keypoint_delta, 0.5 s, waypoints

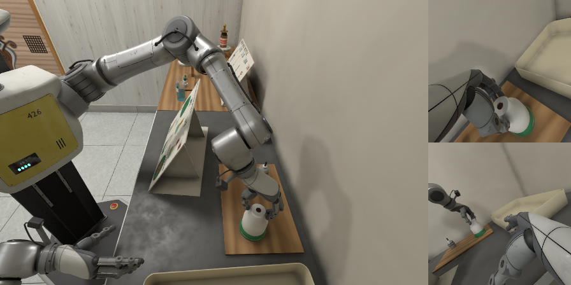R -222 589 249, 65 39 65, 75 -14 -65, 104, tips 8 -14 132, 27 142 119, 7 130 132, -12 120 130. L 152 550 325, 0 100 -1, -96 0 29, 45, tips 14 -20 134, 26 -82 136, 7 -81 135, -11 -46 60. Camera 668, 3 67 75, 100 -4 0

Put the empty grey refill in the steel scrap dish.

R500500499499500501499500501t500499500i500499500m500500500r500500500 L505462541474500480525500497t498511500i500489500m500488500r500503511
